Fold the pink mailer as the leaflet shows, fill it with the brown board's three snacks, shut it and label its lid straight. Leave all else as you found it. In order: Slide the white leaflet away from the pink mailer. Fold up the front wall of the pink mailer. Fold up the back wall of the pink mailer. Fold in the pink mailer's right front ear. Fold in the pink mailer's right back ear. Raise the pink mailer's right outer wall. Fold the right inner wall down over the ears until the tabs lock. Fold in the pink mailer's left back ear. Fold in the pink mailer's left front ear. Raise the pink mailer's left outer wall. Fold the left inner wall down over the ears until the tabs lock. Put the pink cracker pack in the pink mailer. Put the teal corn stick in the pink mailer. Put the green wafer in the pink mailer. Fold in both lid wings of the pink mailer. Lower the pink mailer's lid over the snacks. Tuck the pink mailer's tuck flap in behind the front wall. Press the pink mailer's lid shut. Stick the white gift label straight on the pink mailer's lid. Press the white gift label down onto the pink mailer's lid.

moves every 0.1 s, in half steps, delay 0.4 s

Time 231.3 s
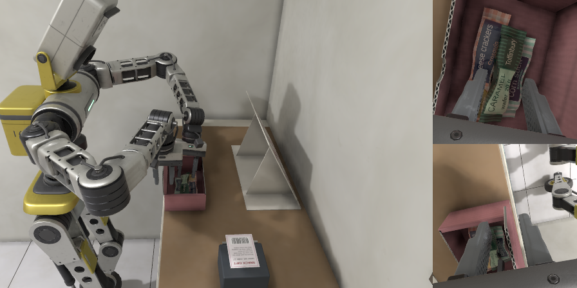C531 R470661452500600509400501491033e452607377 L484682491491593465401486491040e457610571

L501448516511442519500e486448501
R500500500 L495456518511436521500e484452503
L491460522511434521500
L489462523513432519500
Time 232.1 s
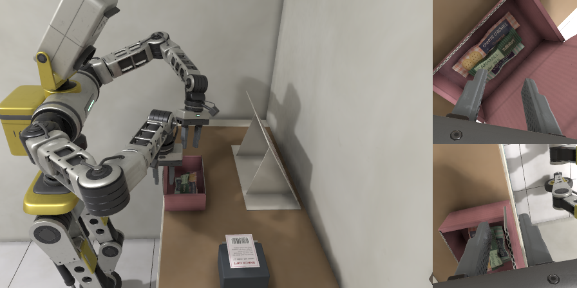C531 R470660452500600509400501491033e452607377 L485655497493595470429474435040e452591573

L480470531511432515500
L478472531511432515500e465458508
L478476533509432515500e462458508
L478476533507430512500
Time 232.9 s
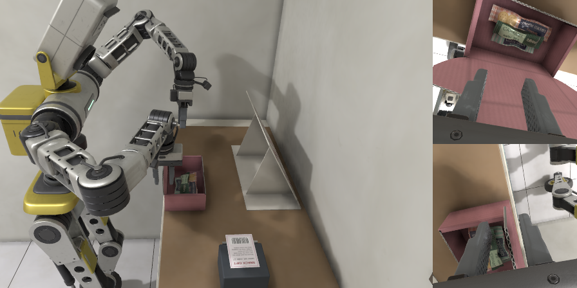C531 R470661452500600509400501491033e452607377 L477641510497598479527481406040e438573578

L472496536506430508500e474510535
L472500536506430508500e478516535
L474510535508430508500e478514529
L474522531508430506500e484518527
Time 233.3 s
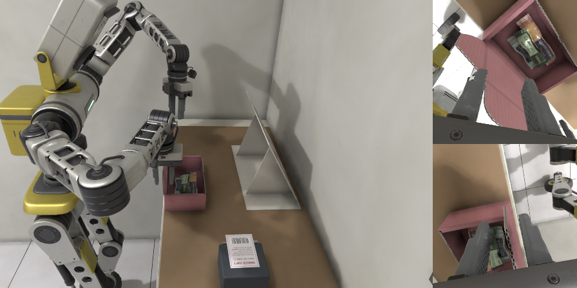C531 R470660452500600509400501491033e452607377 L472637518499599484572490432040e429567580

L477540525506436504500e491516522
L481556519504448504500e497508510
L490568507502470502500
L498570498
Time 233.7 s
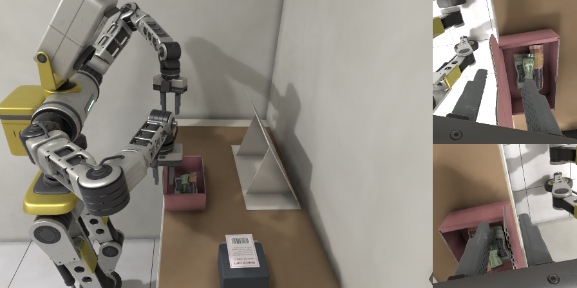C531 R470661452500600509400501491033e452607377 L466639525501599489597497478040e423569588

L502560496500498500500
L500544496
L500526496
L500514498
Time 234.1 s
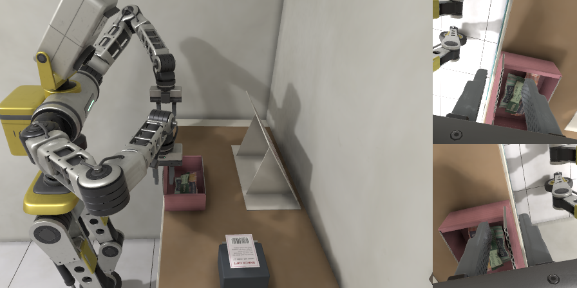C531 R470660452500600509400501491033e452607377 L462651528502600491600499509040e423572590

hold
hold
hold
R498500500500500500493 L500500500500500500493
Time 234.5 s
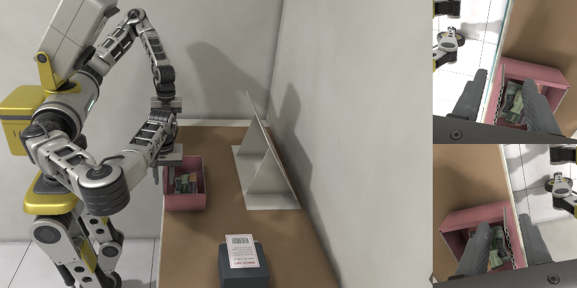C531 R470660452500600509400501491033e452607377 L463660528502600491600499509040e428574589

R496500498 L498500500
R496500498500500500493 L498500500500502502493
L500500500500502502493
R500500500500500500493 L500500498500500500493
L500500498500500500493
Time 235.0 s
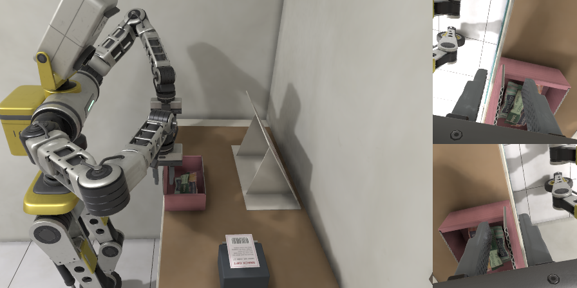C531 R470660452500600509400501491025e452607377 L463660528502600491600499509036e428574589

R500500500500500500496 L500500500500500500493
L500500500500500500493
R500500500500500500497 L500500500500500500494
L500500500500500500495
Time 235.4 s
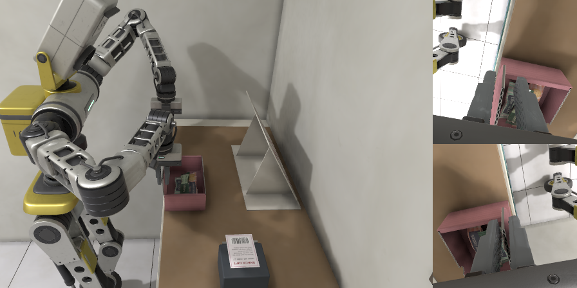C531 R469660452500600509400501491011e451607377 L462660528501600491600500509022e429575589

L500500500500500500497
L500500500500500500497
hold
hold
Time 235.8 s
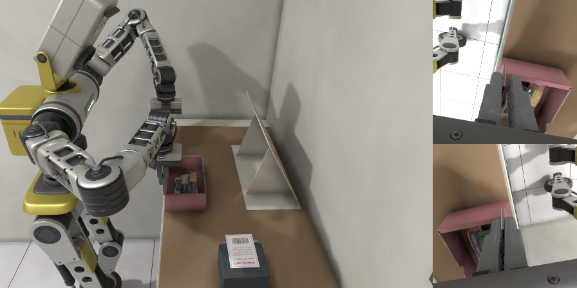C531 R469660452500600509400501491002e451607377 L462660527501600491600500509009e429575588

R504500500500494500500 L502500500500506500500
R508500502500484500500 L506500500500516500500
R514500505500468500500 L514500501500532500500
R520500507500450500500e511496513 L522500497500550500500e520530507
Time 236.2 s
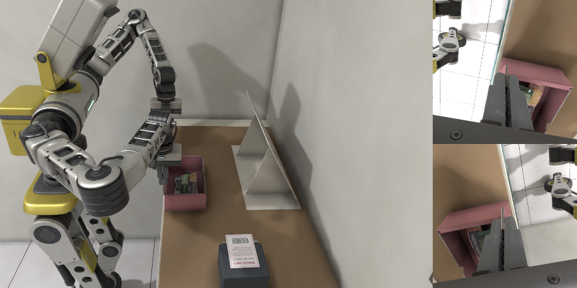C531 R469660452500600509400501491002e451607377 L462660527501600491600499508002e429575588

R524500509500436500500 L526500493500564500500e528534504
R527500516500430498500 L529500492500570500500
R525500519500426498500 L527500485500572500500
R523500521500426498500 L525500481500574500500
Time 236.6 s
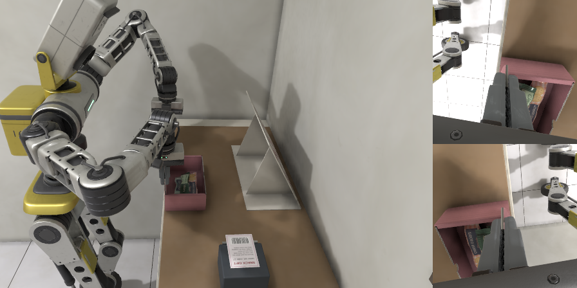C531 R471660452499600509402501478002e452607378 L464660528500600491600499496002e430576589

R519500525500426500500 L523500477500574498500
R514500529500426500500 L519500475500574498500
R510500531500428498500e524500537 L517500475500572500500
R508500531500430498500e520496533 L514500473500570500500
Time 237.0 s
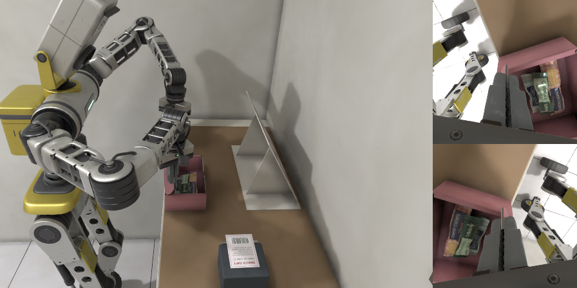C531 R476660455495600507426500433002e457607382 L470660526496600493585500448002e436582588

R504500528500434500500e518494533 L508500472500566500500
R501500526500438500500 L505500474500562500500
R499500522500450500500 L505500478500550500500
R501502514500468504500 L505502486500532504500
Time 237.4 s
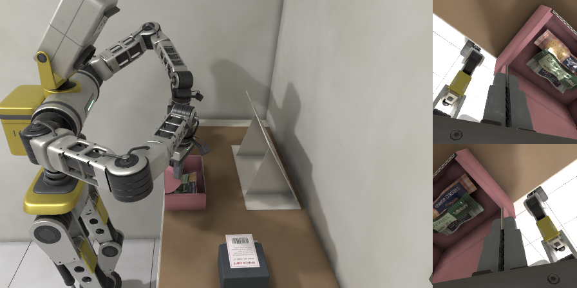C531 R479660460492600502472500404002e462608390 L474660521493600496544500410002e443585583

R508506508501484512500 L508506492497516512500
R514510505499496522500 L514510499497506522500
R520514503498500530500 L518514501496500530500
R522520503498500534500 L522520501496498534500
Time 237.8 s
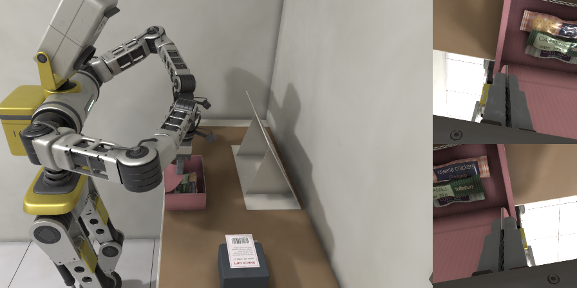C531 R480660466492600498517500402002e466608397 L476660516491600500500500400002e448587577

R524524501496500538500 L522524501498500538500
R524528501496500542500 L522526501498500542500e535542446
R520528503498502540500 L520526501498500538500e531540444
R516526503498502532500e511522553 L516524501498500532500e525544449
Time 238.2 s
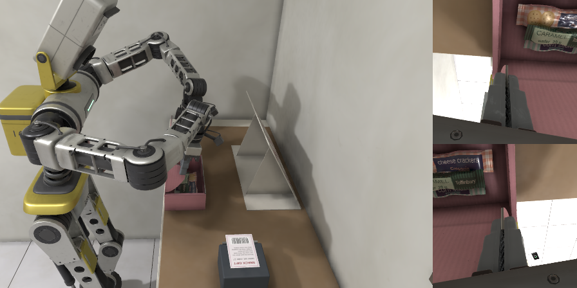C531 R483662467477597496524502403002e468610402 L478662515476597499493497400002e452592573

R510518503499500520500e506510538 L510516501499500520500e516534465
R506508500500500508500e503502516 L504508500e505510486
R502502500 L500502500500498500500e502500498
hold
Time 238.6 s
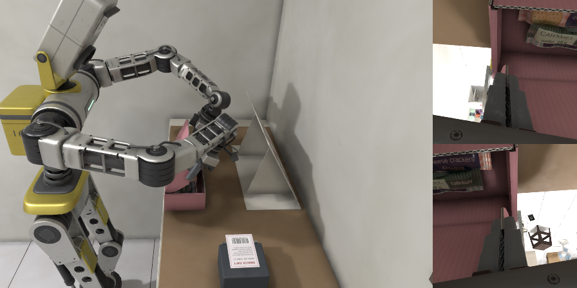C531 R487668467448585494523507403002e472617413 L483667515448585497494493400002e459602563

L502500500
hold
L502500500500500498540
L500500498500500498540
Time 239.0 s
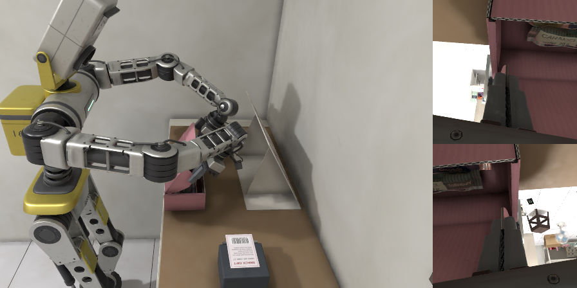C531 R488670467440580493522508403002e473618418 L484670515440580496495491400002e461606558

L500500500500500500540
L502500500500500500540
hold
hold
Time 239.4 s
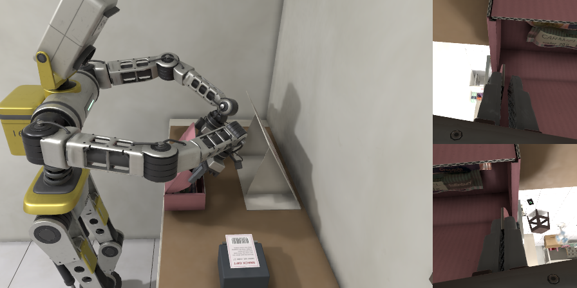C531 R488670467440580493522508403002e473618418 L484670516440580496495491400025e461606558

L504500502502496498500
L515502511508486494500
L527504516513480491500
L533504514511484491500
